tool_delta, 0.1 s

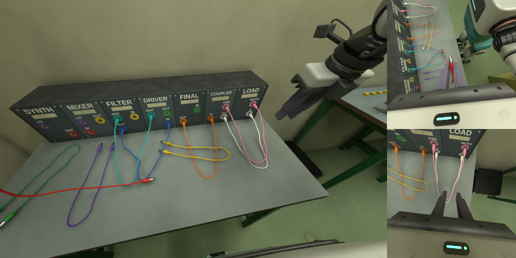R 293 256 320, -4 96 29, 99 0 14, 30. L -346 68 126, 44 90 -4, 8 -8 -99, 13. Base. Head -8 45. Camera 472, 0 71 71, 100 0 0

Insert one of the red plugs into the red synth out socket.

R500500500 L453462512512496469487 B500500500
